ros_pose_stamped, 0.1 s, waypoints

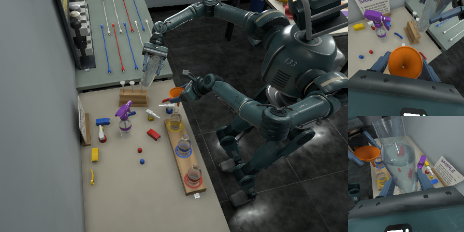R 597 -219 279, 38 80 -46, 92 -27 28, 55. L 515 -71 253, 49 -51 -70, -72 -69 0, 79. Base. Camera 786 681 1087, -21 -60 -78, -96 28 4
right_pose: {position: {x: 0.5965, y: -0.2189, z: 0.2788}, orientation: {x: -0.638, y: -0.568, z: -0.477, w: 0.205}}
right_gripper: {position: 0.0553}
left_pose: {position: {x: 0.5150, y: -0.0710, z: 0.2530}, orientation: {x: 0.849, y: -0.362, z: 0.354, w: 0.150}}
left_gripper: {position: 0.0788}
base: {forward: 0.0000, left: 0.0000, turn_left: 0.000}

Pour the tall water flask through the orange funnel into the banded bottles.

right_pose: {position: {x: 0.5968, y: -0.1523, z: 0.2398}, orientation: {x: -0.554, y: -0.669, z: -0.493, w: 0.050}}
right_gripper: {position: 0.0499}
left_pose: {position: {x: 0.5157, y: -0.0717, z: 0.2440}, orientation: {x: 0.848, y: -0.364, z: 0.354, w: 0.151}}
left_gripper: {position: 0.0741}
base: {forward: 0.0002, left: -0.0001, turn_left: 0.000}
